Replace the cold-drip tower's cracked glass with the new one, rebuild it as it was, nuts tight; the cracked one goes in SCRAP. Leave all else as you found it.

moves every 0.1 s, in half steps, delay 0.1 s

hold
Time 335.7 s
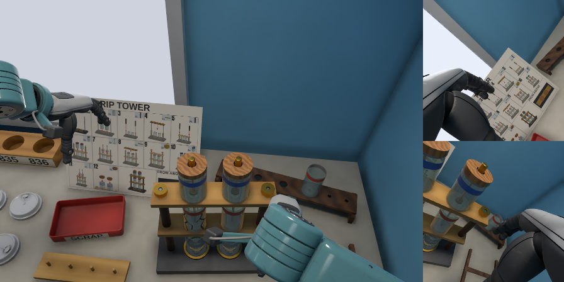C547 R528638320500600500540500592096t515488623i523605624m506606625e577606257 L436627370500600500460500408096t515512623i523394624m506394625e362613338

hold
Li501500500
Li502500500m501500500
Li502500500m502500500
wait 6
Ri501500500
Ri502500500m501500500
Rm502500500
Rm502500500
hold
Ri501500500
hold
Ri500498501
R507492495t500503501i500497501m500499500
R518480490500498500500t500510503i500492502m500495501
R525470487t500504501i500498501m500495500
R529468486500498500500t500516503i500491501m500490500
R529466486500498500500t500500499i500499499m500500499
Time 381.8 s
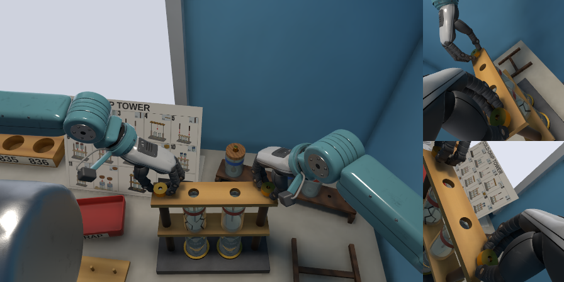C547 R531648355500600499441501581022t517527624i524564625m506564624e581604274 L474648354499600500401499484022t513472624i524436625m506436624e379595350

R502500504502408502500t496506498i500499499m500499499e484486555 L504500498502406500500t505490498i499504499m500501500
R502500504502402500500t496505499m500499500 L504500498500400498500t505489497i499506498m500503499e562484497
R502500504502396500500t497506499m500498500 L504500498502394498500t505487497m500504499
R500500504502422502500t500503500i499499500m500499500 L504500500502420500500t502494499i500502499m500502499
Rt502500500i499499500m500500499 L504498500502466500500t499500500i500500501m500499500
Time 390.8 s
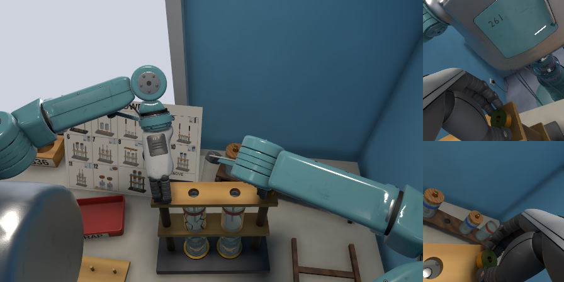C547 R532648355500600501562499578026t514524625i524565625m506566625e574594291 L474648354500600499473501596024t515474624i524434625m506436624e409609349

R500500502498494500500t504526492i499490497m500491497 L500500496502492500500t502475492i499510497m499510497e488490505
R502500502498458500500t504526492m500491497 L502500498502452500500t503475492e445486515
R502498504500418500500 L502500500502410500500m500509497
R502498504500398502500t503524492m500493497 L502500500500390500500e391486515
R502500504500396502500t502521493i498493498m500494497 L502500500500388500500t503477492i498508498m500508497
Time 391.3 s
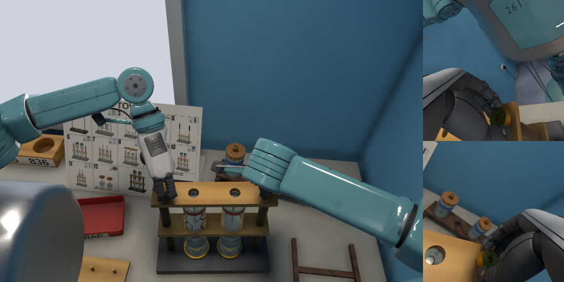C547 R531648355500600499537500593021t514527624i524563624m506564624e578598284 L474648354500600501443499582021t515473624i524436624m505437624e398607352

R502498504502402502500t501518495i499495499m500495498 L502500498498394498500t502479494i498507499m500506498e418456496
R502498504502408502500t501515496i499496499m500496499 L502500498498400498500t502482495i499506499
R502498504502414502500m500497499 L502500500500408498500t502483495i499505498m500505498
R502498504502420502500t500513497i499496499 L502500500500414498500t503487497i499504499m500504499e489420478
R502498504502422502500t499512497i499496499m500498499 L502500500500416498500t503490498i499501500m501502500
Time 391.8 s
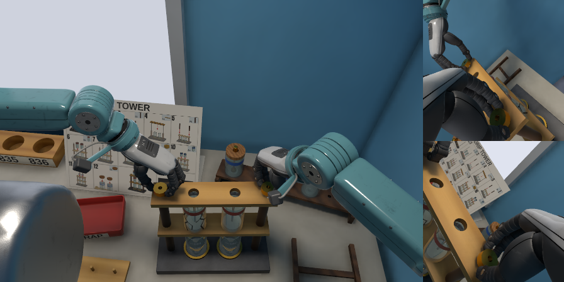C547 R531648355501600499448501585022t516527624i524564625m506564624e581604274 L474648354499600501400500495022t514473624i524435625m506436624e379590349

R502498504500422502500 L502500500500418500500i500503500m500503499e523440481
R502500504500422502500 L502502500500416500500t503489497e530480495
R500500504502420500500t499513497i499495499m500496499e484488553 L502502500500412500500t503490498i500503499m500504498
R500500504502410500500t499514496i499493498m500495498 L504500500500400500500t503492498
R502498504500410502500t499511497i499495499m500496499 L504500500500402502500t502494499i499502499m500503499
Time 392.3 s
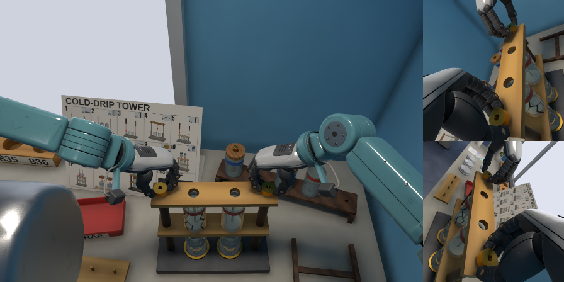C547 R531648355501600499407501537023t516527624i524565625m506565624e579602283 L474648354500600500426500433023t514472624i524434625m506435625e384583347

R500500504500444504500t500503500i500499500m500499500 L504500502502438500500t501498500i500501500m500501500
R500500504502492502500t500499500i500501500m500501500 L502500500502486500500t500501500i500499500m500499500
R500498504502548500500t500498500i500501500m500502500e514496459 L502500500500540502500
R502500504500590500500t499498500i500502500m500502500 L502500500500576502500t501502500i500498500m500498500
R502500502500606502500t500498500i500502500m500503500 L500500502500588500500t500502500i500497500m500498500e435528513
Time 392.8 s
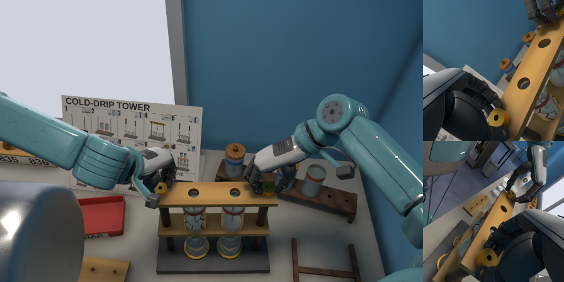C547 R532648355501600500401501512026t516526625i524567625m506566624e576601289 L474648354500600500452500413026t514474624i524433625m506433625e392580345

R500498500500604502500t500498500i500502500m500502500 L500500502500588500500t500503500i500497500m500497500
R500498500500600502500 L500500502500584500500m500498500
R500500502500598502500i500502500m500501500 L500500502500582500500
R500500502500596500500t499499500m500502501 L502498502502580498500i500499500m500499500e485564517
R500498502500596500500 L500500500502580498500t501500500e499576518
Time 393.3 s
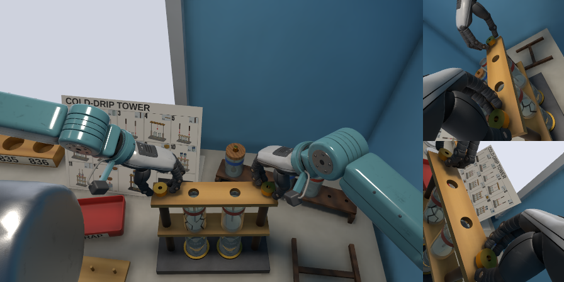C547 R532648355500600499450501586031t516523625i524569625m506569624e581604274 L474648354499600499404499472032t514477624i524430625m506430625e379590349

R500500502500598500500 L498502500500582500500
R502500502502604500500e482462553 L500502500500588502500
R502500502502610500500t500505500i500497500m500497500 L502502500500594500500t501496500i500502500m500503500
R502498502500614500500t500506500i500495500m500495500 L500500500502596500500t500495500i500504500m500504500
R500500502500604500500t500502500i500498500m500498500e450452592 L500500500502586500500t500499500m500504500
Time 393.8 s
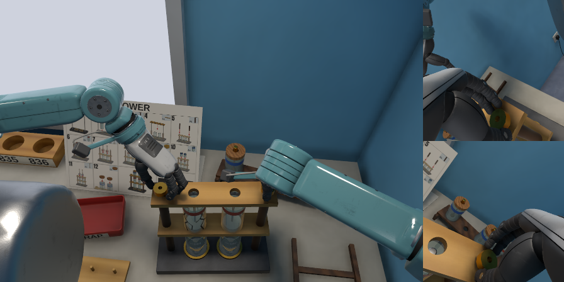C547 R532648355500600500538500592032t515523625i524570625m506570625e577597284 L474648354500600499412500547032t515477624i524430625m506430625e386607352

R500500502500562500500t501508498i499498499m500498499 L500500498500552500500t500499500i500501500m501500500
R502500502500512500500t503517495i499495498m500495497 L502500500500510500500t500492498i499501499m500501499
R502500500500452500500t503526492i498491497m499491496 L502500500502460502500t501483496i499505499m500505498e460488502
R502500500500408500500t503526492i499491498m499492497 L502500500502422502500t502474492i499510497m499510496
R504498502500390500500t502526492i499492498m500491497 L502500498502406500500t503475492m500509497
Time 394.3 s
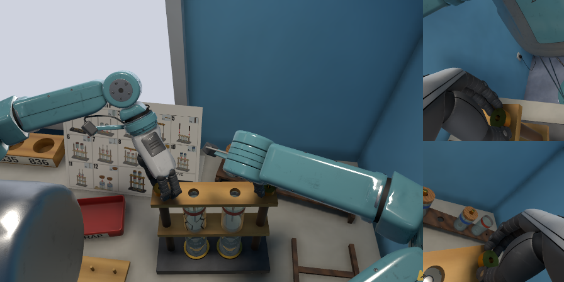C547 R531648356500600500566500575023t516527624i523564624m506565624e573592292 L474648354500600500428500570025t515474624i523434624m506434624e393609352

R504498502500388500500 L504498498500406498500t504475491i499510497m500510496e434452493
R504498504502394500500t500524492 L504498498500410498500m500510497
R504498504502400502500t499523492 L504498498500416498500
R504498504502402502500t498521493i499493498m499492497 L504498500500420498500t505475492
R504498506502404502500t498518494i499494499m499493498 L504498500500420500500t506476493
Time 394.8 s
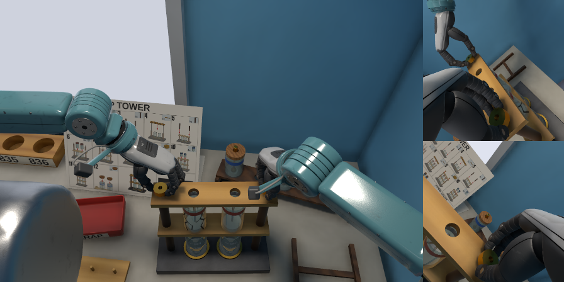C547 R531648355501600499477501597021t517528624i523564624m506565624e581603274 L474648354499600500400499495022t513472624i524436624m506435624e378597350

R504500506502404502500t497517495i499495499m500494498 L504498500500418500500t506479493i498507498m500508497e524468493
R504500506502400502500t497516495 L504500500500416498500t505482495i498506499m500507498
R504500506500396502500t496514495i499495498m500495498 L504500500502412498500t505484496i499505499m500506498
R504500506500390502500t496513496 L504500500502408500500t505486496i499505499m500505498
R502500506502398502500t497509498i500497499m500497499e470488583 L504500500502414500500t503490498i499503499m500504499
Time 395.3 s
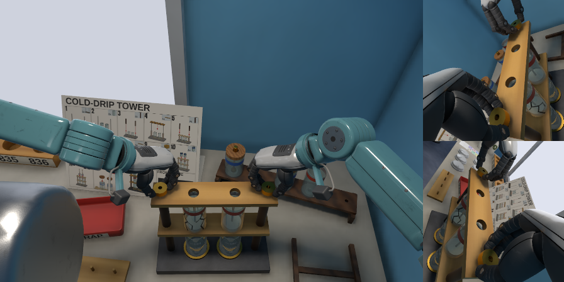C547 R531648355501600499410501543022t517528624i523565625m506565624e579603282 L474648354500600499430499428022t514472624i523435625m506435625e385587348

R500498508502438502500t500502500i500499500m500498500 L504500500502448500500t501497500i500501500m500501500
R500498506502488502500t501499500i500500501m501500500 L504500500500494500500t500501500i500499500m500499500
R500500506502548500500t500499500i500501500m500501500 L502500500500548500500i500498500
R502500506502590500500t499498500i499501500m500502500 L502500500500586500500t500501500i500497500m500498500e428522511
R502498502500604502500t499498500i499502500m500502500 L500500500500598500500t500502500i500497500m500498500
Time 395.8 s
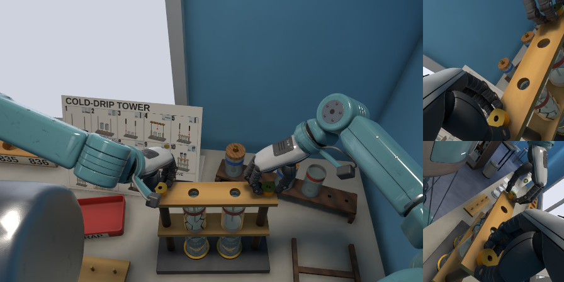C547 R532648355501600500401501511026t518526624i524566625m507566625e577602289 L474648354500600500450499413026t514475624i523434625m506433625e391585348

R500498500500602502500t500497500i499502500m500502500 L498500500500598500500t500502499m500497500
R500500502500598502500 L500500502500594498500
R500500502500594502500t499498500m500501500e504500466 L500498502500590498500t501502500
R500498500500592502500t499499500i501501500m500502500 L500500502502588500500i500499500e499572514
R500498500500594500500 L500500502502592500500e521586515
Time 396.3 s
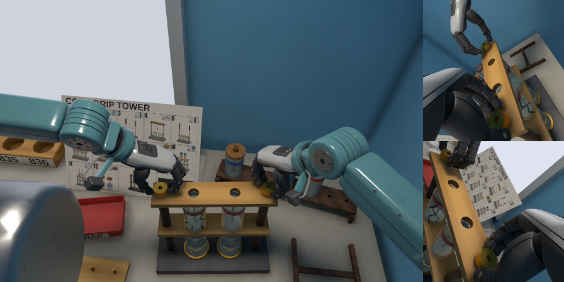C547 R532648356500600499448501585031t517523624i523569625m506569625e581604274 L474648354500600499402499482032t514477624i524431625m506430625e378595350

R502502502500600500500t499500500 L500502500500596500500m500499500
R502500504500606500500i500501500 L500502500500602500500t500499500i500499500
R500500502500612500500t499503500i500498500m500498501e473454577 L500500498500606500500t500497500i500501500m500502500
R500500502502614500500t499506500i500496500m500496501 L500500498500610500500t500495500i500503500m500504500
R500498502502606500500m500496500 L500500500502602500500t500495500m500504500e603490485
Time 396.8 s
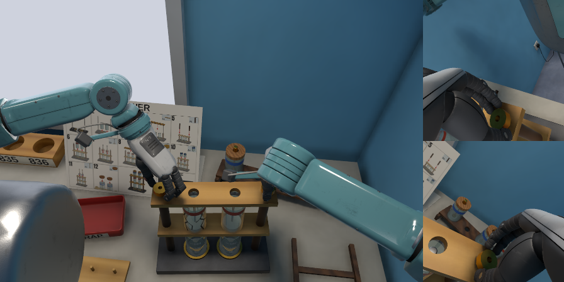C547 R532648355500600499536501593032t516523624i524570625m506570625e578598283 L474648354500600500424500565032t515477624i524430625m506430625e391611352

R502498502500568500500t500504499i499500500m500499499 L502500500502566500500t500501500i500503500m500503500
R502500500500528500500t502511497i499498499m500497498 L502500500t500497499i500499500m500501500
Rt503520494i499493498m500494497 L500500500502504502500t501489498i500502500m500503499
Rt503526491i499490497m499491496 L500500500t502479494i499506498m500507497
Lt503473491i499510497m499510496
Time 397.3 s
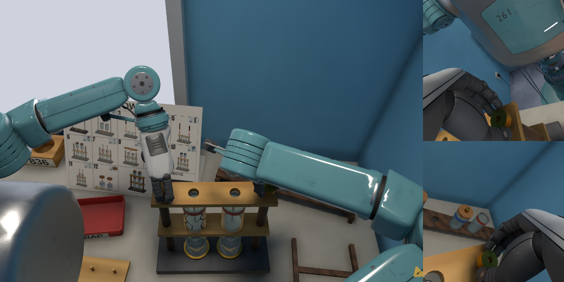C547 R532648355500600501577500563024t514526624i523565624m506565624e571592296 L474648354500600500463500593027t515475624i524433625m506434625e406610350

R502500504498484500500t503525492i499491498m499491498 L502500498500484500500
R502500504498444500500m500491498 L502500498502444500500t503475492i499510498m499510497e439498513
R504498502500410500500i499492498 L504500498502408500500
R504500502500396502500t503524492i499494498m500493497 L504500498500392500500t502477493i499509498m500509497e396484509
R502500502500396502500t502520494i499495498m500494498 L502500500498394500500t502479493i499507498m500507497
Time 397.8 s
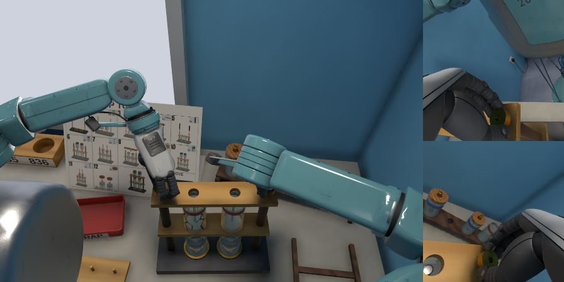C547 R531648355500600500551500586021t515527624i523563625m506564624e576596287 L474648354500600501433499574022t515473624i524436625m505437624e395610352

R502500504500400502500t501517495i499496498m500496498 L502500500500400498500t502481495i499505499m501505498
R502500504502404500500t500515496i500496499 L502500500500404498500t502485496i499503499m501504499e449432488
R502500504502408502500t500516496 L502500498500408498500t502488497i499502499m500503499
R504500504502412502500t500520494i499493498m501494498 L502500498500412500500t502489497i499501499m500502499
R504500504500412502500t500522493i499492498m500493498 L502502500500412500500t502490498m500503499e514454489
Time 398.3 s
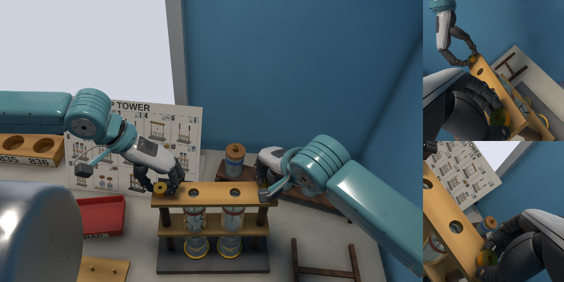C547 R531648355501600499465501594022t516527624i524564624m506564624e581604273 L474647354500600500400500492023t514473624i524435625m506436625e378596350

R502500504500408502500t500522493i499491498m500491498e493488532 L502502500500406500500t503486496i500505499m500506498e530482497
R502500504500404502500m500491497 L502500500500400500500t503478493i499509497m500510496
R502500504502398502500t500520494 L502500500502396500500t504476492i499511497m500511495
R500498504502410502500t499517495i498492498m500493498 L502498500502410500500t504476492m499512495
R500494504500450502500t499515496i498494498m500494498 L504494502502448500500
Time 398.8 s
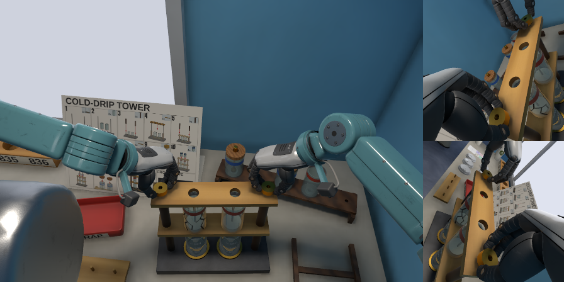C547 R532648355501600499407501536021t516528624i524564625m506565625e579602283 L474648354500600499441499419022t514471624i524435624m506435624e388588349

R500492504500484502500t498512497i499495499m500495499 L502492502i498511497
Rt498511497m500496498 L502492500
Rt499510498i499496499 L502496500502500502500t502479493i498509497m501510496
Rt500508498i499497499m500496498 L502498502t502481495i499509498m501509497
Rt500507499
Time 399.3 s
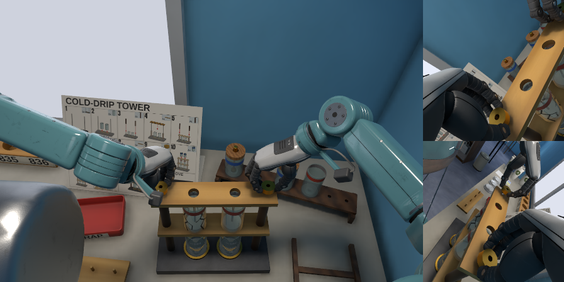C547 R532647355500600499401501514023t514528624i524565625m507566625e577602288 L474647354500600500461500408021t515471624i523435625m505435624e393586348

Lt501482495i499508498
R500504502t500509498i499496499m500495498 L502504500t501485496i499506498m500507498
R500506502t500506498i499498499m500497499 L502508500t501491498i499504499m500504499
R502506502502498500500t500501500i500499500m500499500 L502506502500498500500t500498500i500501500m500501500
R502502504t500499500i500501500m500501500 L502502502t501501500i500499500m500500499
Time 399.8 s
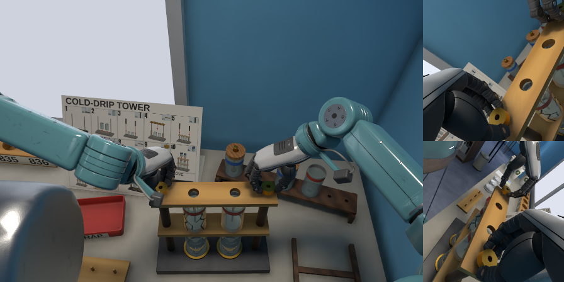C547 R531647355500600499401500514023t515527625i524565625m507565625e577602288 L474647354500600500462500408022t515472624i524435625m506435625e394587348

R502502504500498502500t499499500i500502500m500502500 Lt501501500i500498500m500499500
Rt499498500i500503500m500503500 Lt501501500i500497500m500498500
R500500500500500500500t500498500i500503500m500504500 Lt501502500i500497500m500497500
Rt500497500i500503500 Lt501503499m500496499
Lm500498500
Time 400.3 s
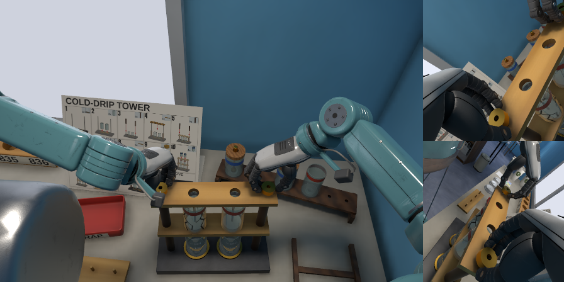C547 R532648356500600500401500513029t515524625i524568625m507568625e577602289 L474648354500600500462500407028t515475625i524432625m506432625e394587348

Lt500502500i500499500
R496500498500498500500 L498498502500498500500
R496500496500512500500 L496498502500506500500i500499500m500499500
R496500498500552500500e514500455 L498498502500528500500
R500500500500586500500 L500500500500548500500
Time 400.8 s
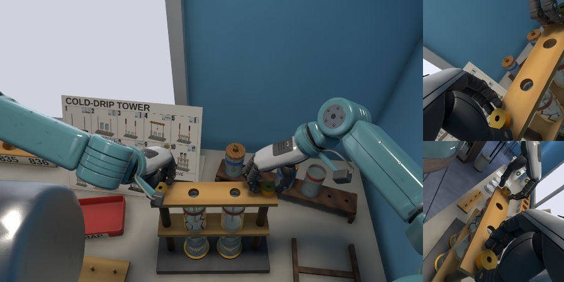C547 R531648355500600500401500515033t515522625i524571625m507570625e577602288 L474647354500600500461500408033t515478624i524430625m506430625e393587348

R500498498500598500500t501500500 L500500500500556500500t500499500
R500500500500598502500 L500500500500558500500
R498498502500598502500 L500500500500556500500e462516504
R500498500500598502500t500505500i500497500m500497500 L500500500500554500500t500496500i500503500m500503500
R500500500500596500500t500506500i500496500m500496500 L500500500500554500500t500494500i500504500m500504500
